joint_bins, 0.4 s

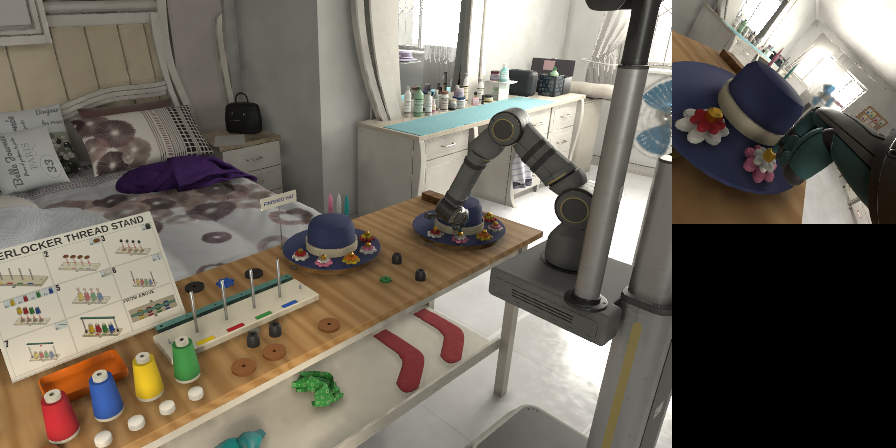R joints -10 43 1 113 97 -59 -22, 482 -86 72, 17 -34 -93, 23 -90 37, 0, tips 18 37 67, 15 40 105, 5 37 62. Torso joints 549. Base. Camera -484 1195 784, 72 -56 -40, -62 -78 -2

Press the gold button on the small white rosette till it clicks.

128 134 127 125 126 129 132 0 128 128 128 128 128 128 128 128 128 128 128 128 128
